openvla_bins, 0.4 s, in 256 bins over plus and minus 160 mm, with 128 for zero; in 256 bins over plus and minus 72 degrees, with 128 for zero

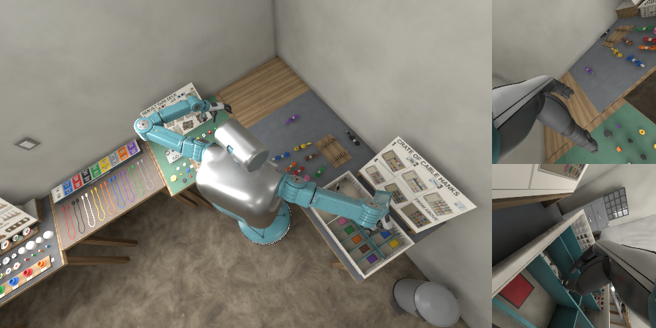R 706 347 1247, -18 56 81, 51 75 -41, 7, tips 15 32 124, 16 63 126, 6 45 63. L -146 -293 1401, 18 37 91, -86 51 -4, 96, tips 15 12 123, 21 -106 124, 4 -106 125. Base. Camera 1450, -17 -37 -91

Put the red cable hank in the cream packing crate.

129 110 100 128 128 128 45 128 126 128 128 130 128 128 127 134 128 128 128 128 128 128 255 128 128 128 128 128 128 128 128 128 128 128 128
